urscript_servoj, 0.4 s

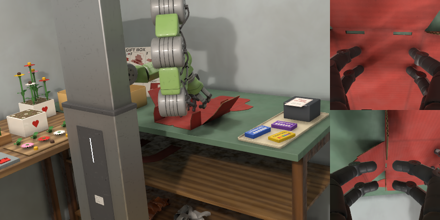R joints -32 -38 29 121 133 105 89, 375 -84 100, 49 2 -87, 4 100 5, 22, tips 18 -19 131, 18 19 131, -18 19 131, -18 -19 130. L joints -15 -9 48 58 139 121 -30, 479 87 17, 0 -1 -100, 100 -6 0, 78, tips 18 47 147, 18 -47 146, -18 -46 147, -18 48 146. Torso joints 721. Base. Camera -1070 -1141 629, 72 63 -29, 63 -77 -9
servoj([-0.5551, -0.6560, 0.5128, 2.1169, 2.3220, 1.8410, 1.5507]) # right
rq_move(210) # right
set_thumb([0.018, -0.019, 0.131]) # right
set_index([0.018, 0.019, 0.131]) # right
set_middle([-0.018, 0.019, 0.131]) # right
set_ring([-0.018, -0.019, 0.130]) # right
servoj([-0.2655, -0.1560, 0.8401, 1.0185, 2.4254, 2.1094, -0.5202]) # left
rq_move(97) # left
set_thumb([0.018, 0.047, 0.147]) # left
set_index([0.018, -0.047, 0.146]) # left
set_middle([-0.018, -0.046, 0.147]) # left
set_ring([-0.018, 0.048, 0.146]) # left
set_torso([0.721])
set_base([0.000, 0.000, 0.0000])

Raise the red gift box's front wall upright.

servoj([-0.5466, -0.6490, 0.5135, 2.1086, 2.3282, 1.8393, 1.5439]) # right
set_ring([-0.018, -0.020, 0.130]) # right
servoj([-0.2665, -0.1610, 0.8177, 1.0272, 2.4443, 2.0716, -0.4940]) # left
rq_move(128) # left
set_index([0.018, -0.040, 0.147]) # left
set_middle([-0.018, -0.045, 0.148]) # left
set_ring([-0.018, 0.046, 0.147]) # left
